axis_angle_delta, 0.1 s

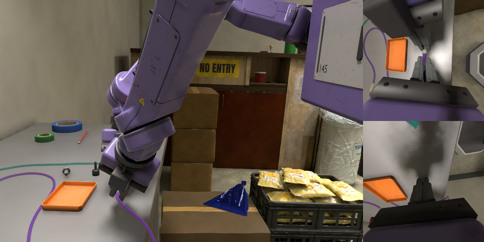R 544 -38 22, -1 31 -95, -100 -3 0, 6. L 541 13 34, 31 -51 -80, -90 11 -42, 9. Camera 420 551 309, 0 -97 -23, -100 -1 3

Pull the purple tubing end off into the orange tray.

right position: 0.0 -0.1 -0.1; rotation: -0.98 0.17 0.09 0.2; gripper: 0.0
left position: 0.0 0.2 0.1; gripper: 0.0
